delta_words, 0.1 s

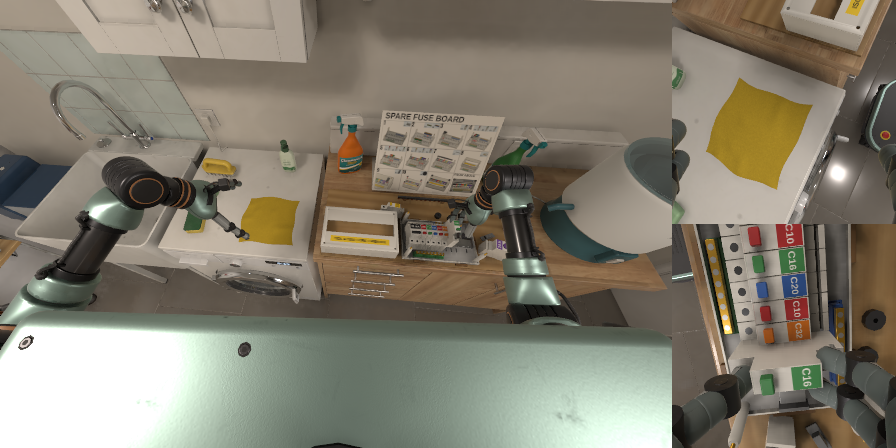R 391 634 341, -1 100 1, 15 -1 99, 38, tips 0 -27 146, 12 30 147, -12 25 146. L -259 503 326, 33 88 34, 29 25 -92, 126, tips 0 75 145, 12 -74 147, -12 -74 147. Base. Camera 760, 0 87 49, 100 0 0

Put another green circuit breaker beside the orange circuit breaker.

R down 29 tipaway 0 close 15t500504499i500494499m500501500 L right 0 B500500500
